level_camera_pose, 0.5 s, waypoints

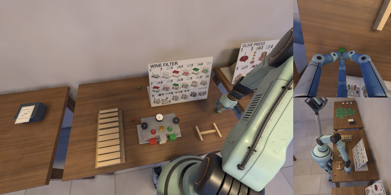R 488 714 386, 1 100 1, -99 1 17, 5, tips 0 -12 146, 9 5 145, -8 5 146. Base. Head -10 56. Camera 754, 0 83 56, 100 0 0
R622679346501600501401501517005t500500500i500500500m500500500 B500500500 E500500

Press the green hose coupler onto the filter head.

R608659342501600501401501517000t500512494i487492492m514491491
